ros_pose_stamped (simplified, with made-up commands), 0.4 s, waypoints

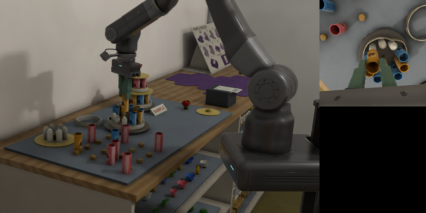R 470 -369 154, 0 0 -100, 59 -81 0, 24. Base. Camera 524 1281 595, -11 -95 -28, -99 9 5
pose: {position: {x: 0.4700, y: -0.3686, z: 0.1541}, orientation: {x: 0.951, y: 0.309, z: 0.002, w: 0.002}}
gripper: {position: 0.0236}
base: {forward: 0.0000, left: 0.0000, turn_left: 0.000}

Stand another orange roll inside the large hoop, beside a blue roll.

pose: {position: {x: 0.4700, y: -0.3686, z: 0.1191}, orientation: {x: 0.949, y: 0.314, z: 0.001, w: 0.003}}
gripper: {position: 0.0216}
base: {forward: 0.0006, left: -0.0001, turn_left: 0.000}
